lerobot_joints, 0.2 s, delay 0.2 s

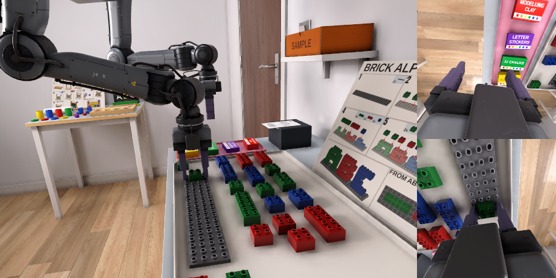R joints -23 -3 -13 100 31 -76 64, 269 -188 788, 0 0 -100, -99 -11 0, 44. L joints -15 6 -21 110 3 -94 19, 320 140 881, 0 0 -100, 0 -100 0, 94. Torso joints 586. Base. Camera 323 -821 1062, -2 96 -28, 100 0 -7
{"right_j1.pos": -23.1, "right_j2.pos": -2.6, "right_j3.pos": -12.6, "right_j4.pos": 99.9, "right_j5.pos": 31.3, "right_j6.pos": -75.9, "right_j7.pos": 63.6, "right_grip.pos": 47, "left_j1.pos": -14.9, "left_j2.pos": 6.1, "left_j3.pos": -21.0, "left_j4.pos": 110.1, "left_j5.pos": 3.0, "left_j6.pos": -94.1, "left_j7.pos": 18.8, "left_grip.pos": 100, "t1.pos": 586.2, "forward.pos": 0.0, "left.pos": 0.0, "turn_left.pos": 0.0}

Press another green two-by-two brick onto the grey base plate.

{"right_j1.pos": -23.3, "right_j2.pos": -2.1, "right_j3.pos": -13.1, "right_j4.pos": 100.8, "right_j5.pos": 31.9, "right_j6.pos": -76.6, "right_j7.pos": 63.6, "right_grip.pos": 47, "left_j1.pos": -14.9, "left_j2.pos": 6.1, "left_j3.pos": -21.0, "left_j4.pos": 110.1, "left_j5.pos": 3.0, "left_j6.pos": -94.0, "left_j7.pos": 18.8, "left_grip.pos": 100, "t1.pos": 586.6, "forward.pos": 0.0, "left.pos": 0.1, "turn_left.pos": 0.0}
